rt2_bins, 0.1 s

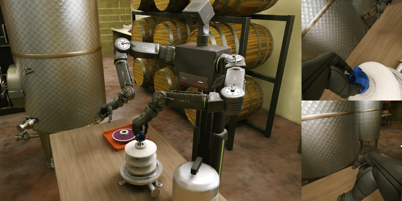R 596 -233 234, 65 34 -68, 46 -89 0, 45, tips 12 0 105, 12 78 106, 5 37 62, -8 34 55, -18 32 50. L 571 32 241, 0 0 -100, -82 57 0, 14, tips 13 -19 104, 13 -54 105, 5 -38 53, -9 -36 47, -19 -35 43. Camera 1203 744 802, -65 -66 -38, -71 71 -1

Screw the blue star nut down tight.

0 128 128 128 128 128 128 112 128 128 128 128 128 128 128 128 128 128 128 128 128 128 128 128 129 128 128 128 128 255 128 128 128 128 128 128 128 128 128 128 128 128 128 128 128
